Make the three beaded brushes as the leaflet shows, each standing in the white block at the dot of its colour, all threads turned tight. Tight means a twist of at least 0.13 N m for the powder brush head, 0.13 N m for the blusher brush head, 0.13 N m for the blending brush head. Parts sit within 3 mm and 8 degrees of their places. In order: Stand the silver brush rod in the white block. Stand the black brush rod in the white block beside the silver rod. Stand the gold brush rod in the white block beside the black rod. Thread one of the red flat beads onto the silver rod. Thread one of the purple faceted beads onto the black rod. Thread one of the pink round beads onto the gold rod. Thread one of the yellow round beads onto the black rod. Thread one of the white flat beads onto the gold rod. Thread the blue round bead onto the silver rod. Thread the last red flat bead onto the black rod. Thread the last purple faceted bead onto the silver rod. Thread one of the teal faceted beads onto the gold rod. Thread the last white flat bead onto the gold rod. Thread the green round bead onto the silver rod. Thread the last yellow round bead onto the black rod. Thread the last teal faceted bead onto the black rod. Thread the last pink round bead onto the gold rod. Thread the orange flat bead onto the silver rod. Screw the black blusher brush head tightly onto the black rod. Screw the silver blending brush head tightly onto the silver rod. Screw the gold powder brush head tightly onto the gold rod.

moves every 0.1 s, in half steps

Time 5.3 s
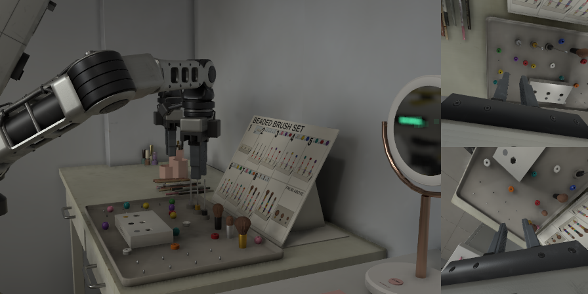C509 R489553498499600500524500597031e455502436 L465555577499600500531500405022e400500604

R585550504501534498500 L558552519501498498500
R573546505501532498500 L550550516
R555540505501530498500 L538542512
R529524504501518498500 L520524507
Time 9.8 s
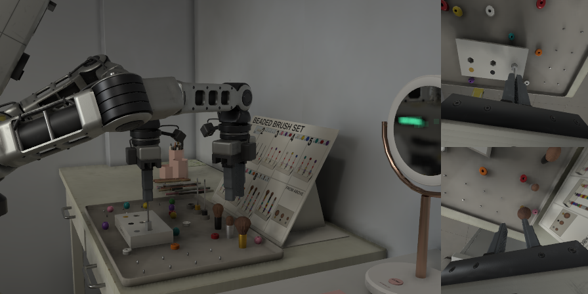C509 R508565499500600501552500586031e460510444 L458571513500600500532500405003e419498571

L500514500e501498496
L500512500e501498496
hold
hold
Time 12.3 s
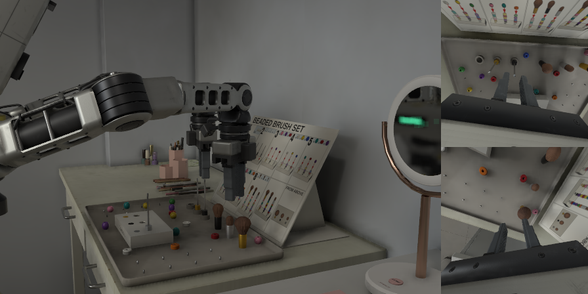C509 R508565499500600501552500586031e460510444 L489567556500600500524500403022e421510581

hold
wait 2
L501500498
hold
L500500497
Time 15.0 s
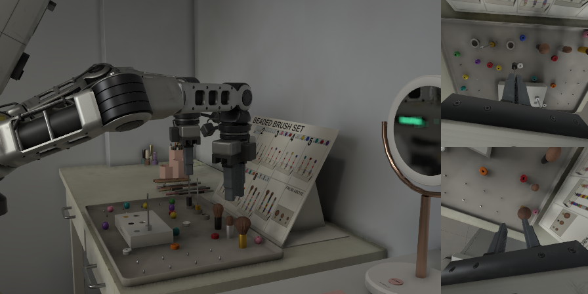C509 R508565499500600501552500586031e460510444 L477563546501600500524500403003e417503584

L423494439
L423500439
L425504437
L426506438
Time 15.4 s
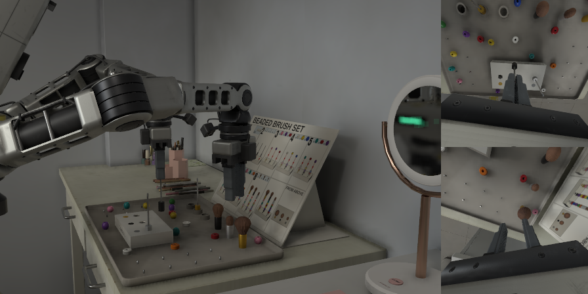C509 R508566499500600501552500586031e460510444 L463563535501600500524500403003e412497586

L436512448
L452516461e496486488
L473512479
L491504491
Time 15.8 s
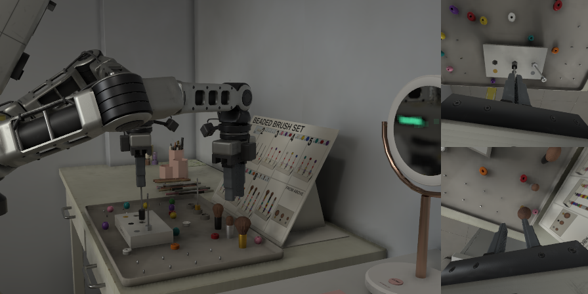C509 R508565499500600501552500586031e460510444 L452565526500600500524500403003e411494584

hold
hold
L502502501
L502506501
L502510501
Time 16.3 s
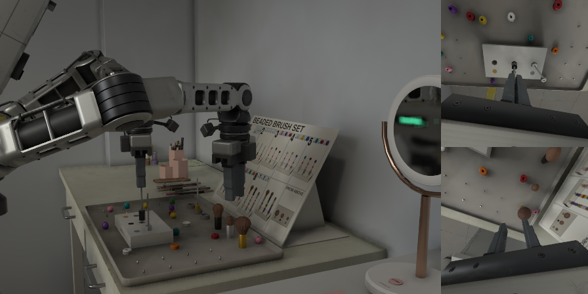C509 R508565499500600501552500586031e460510444 L452566526500600500524500403003e411494584

L499514502
L499516502
L500516500
L500514500
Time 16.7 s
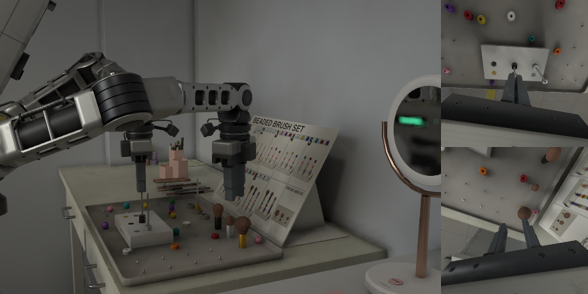C509 R508565499500600501552500586031e460510444 L452569526500600500524500403003e412496584

L500512500
hold
L500502500
hold
hold
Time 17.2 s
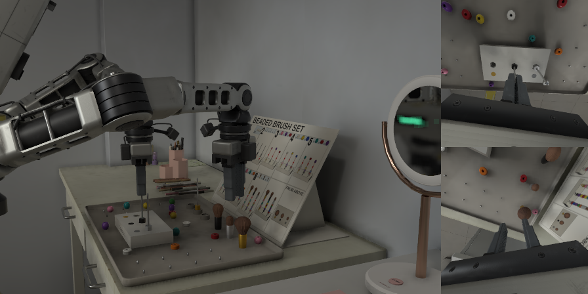C509 R508565499500600501552500586031e460510444 L452571526500600500524500403003e413496584

L500500500500500500519
hold
hold
hold
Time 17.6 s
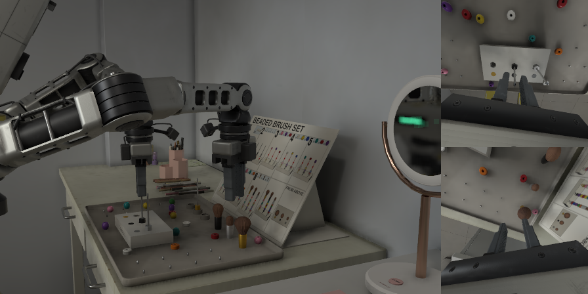C509 R508565499500600501552500586031e460510444 L452571526500600500524500403022e413496584

L502482501
L505452506
L519438525
L538446554
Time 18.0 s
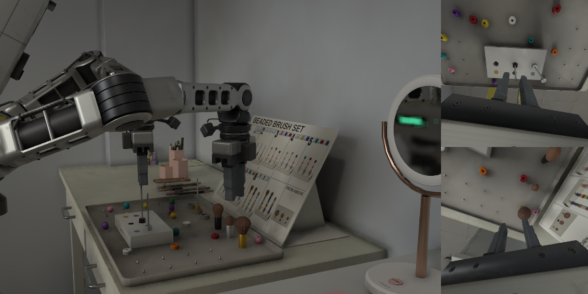C509 R508565499500600501552500586031e460510444 L453564527500600500524500403022e410494585

L555466575e492506521
L560488584e498514520
L562506585e506524519
L564518587e511530515
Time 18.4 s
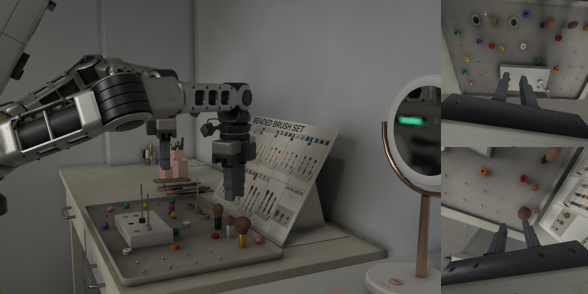C509 R508565499500600501552499586031e460510444 L465558543500600500524500403022e410498590

L562524585
L560530584
L555534575
L545536561
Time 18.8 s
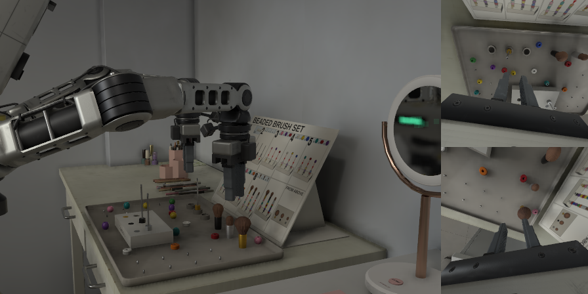C509 R508565499500600500552500586031e460510444 L480565563500600499524499403022e413506592

L530528541
L515514518
hold
hold
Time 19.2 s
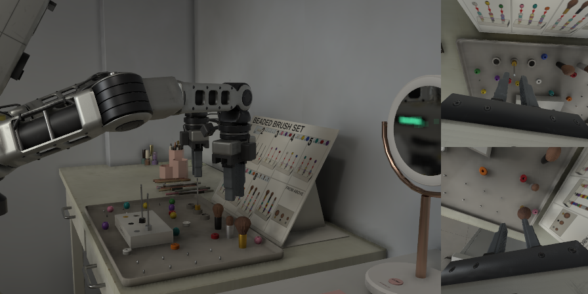C509 R508565499500600501552500586031e460510444 L484568568500600500523500403022e415509592

L500500500
L500510500
L502530501502500501500
L500540503
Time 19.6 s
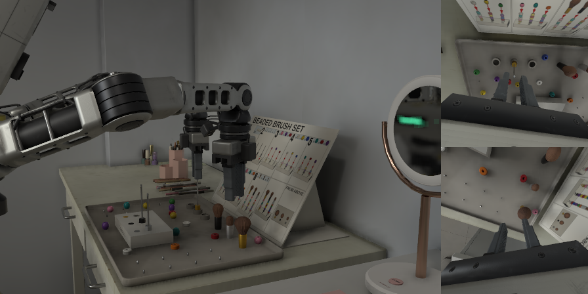C509 R508565499500600501552500586031e460510444 L484571569500600500524500403022e416510592

L500536500
L500522500
L500510500
hold
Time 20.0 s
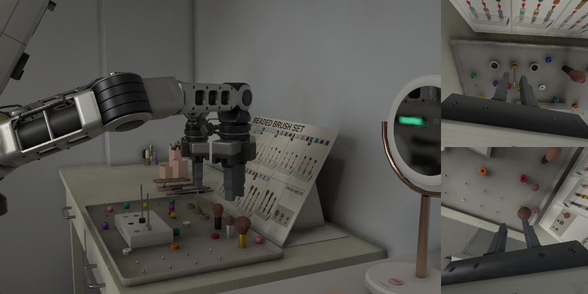C509 R508565499500600501552500586031e460510444 L484577569500600501524501403022e416513592

hold
L500500500500500500478
hold
hold
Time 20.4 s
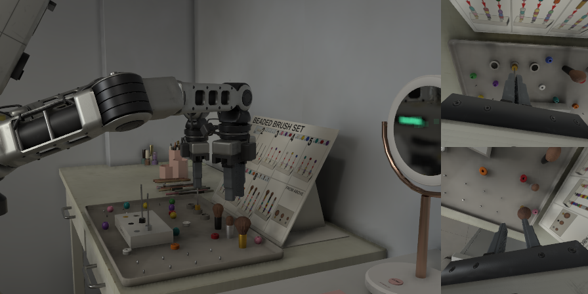C509 R508565499500600501552500586031e460510444 L484577569500600501524501403003e416513592

hold
L500496500
L500470500
L496444495
L470444476e478458504
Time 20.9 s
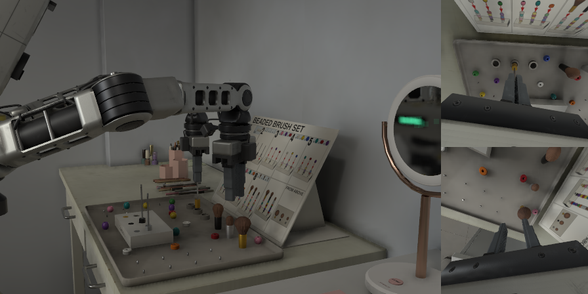C509 R508566499500600500552500586031e460510444 L484572569500600500524500403003e416510592

L443460455
L429476445
L424486441
L422494440
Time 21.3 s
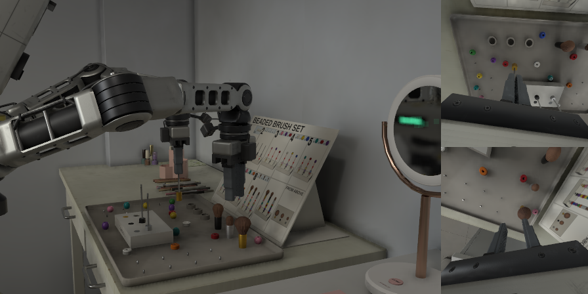C509 R508566499500600501552500586031e460510444 L470564558500600501523501403003e409502596

L422500440497500500500e474472509
L422504437
L424508441
L435512449
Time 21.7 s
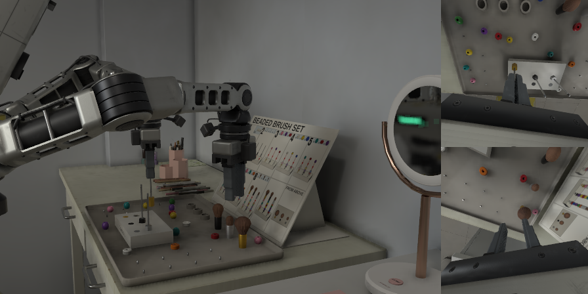C509 R508565499500600501552500586031e460509444 L453565545500600500524500403003e404497597

L452516461
L473512479
L490504493
hold
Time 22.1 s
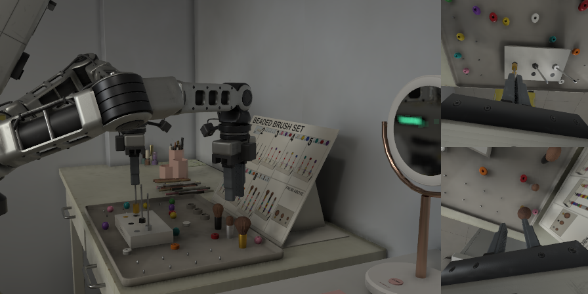C509 R508566499500600500552500586031e460509444 L446567540500600500524500403003e404496596

hold
L501504498
L501506498
L500510500e502496494
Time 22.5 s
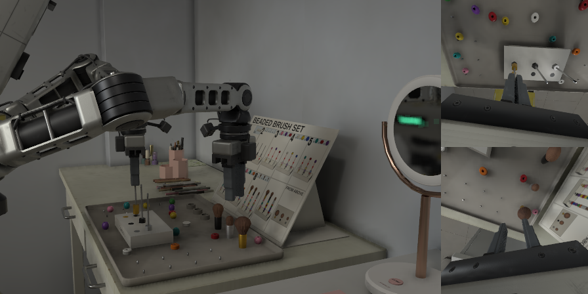C509 R508565499500600501552500586031e460509444 L446568540500600500524500403003e404496596

L500514500e501498496
L500516500
L500516500
L500514500
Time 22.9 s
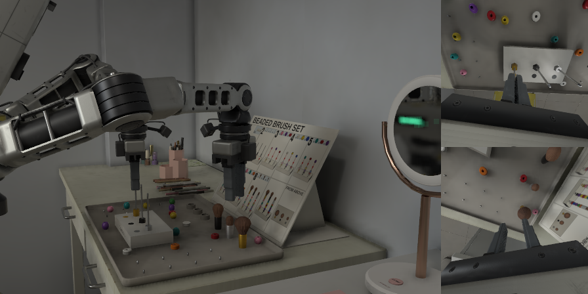C509 R508566499500600501552500586031e460510444 L446571540500600500523500403003e405496596

L500512500
hold
hold
hold
hold
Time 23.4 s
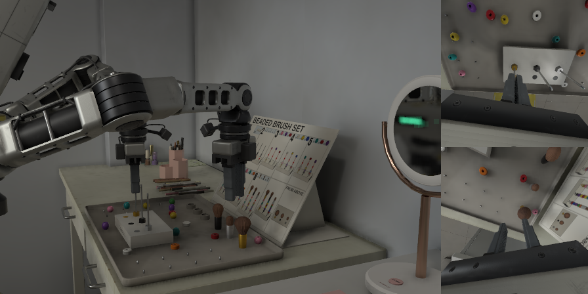C509 R508565499500600501552500586031e460510444 L446573540500600500523500403003e405497596

L500502500500500500526
hold
hold
hold
R500500500500504500500 L500494500
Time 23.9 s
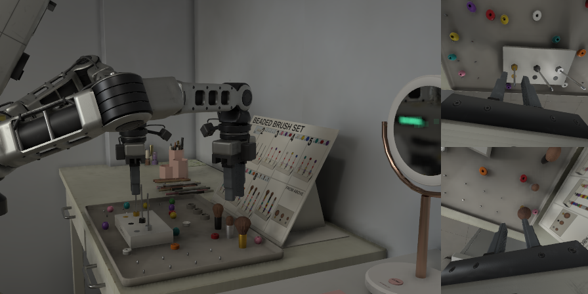C509 R508565499500600501552500586031e460510444 L446573540500600500523500403029e405497596

R498502503500516500500 L500468503500502500500
R497504508500528500500 L506442509
R494506513500536500500 L519448535500506500500
R492508514500538500500 L534474563500508500500
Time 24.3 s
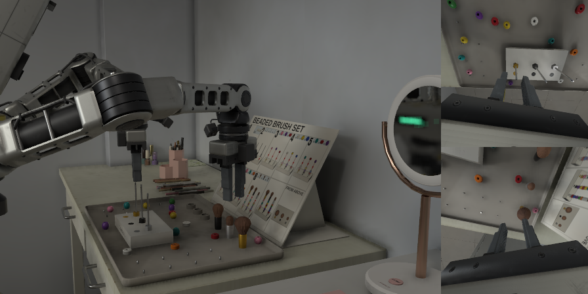C509 R507566500500600501566499575031e460509445 L448564543500600500521500402029e402496598

R491512516500536500500e498492510 L541510578500508500500e489522529
R488512516500536500500 L541540578500508500500e496530527
R487512518500536500500 L539558574502508501500
R489512519500536500500 L536566570502508501500
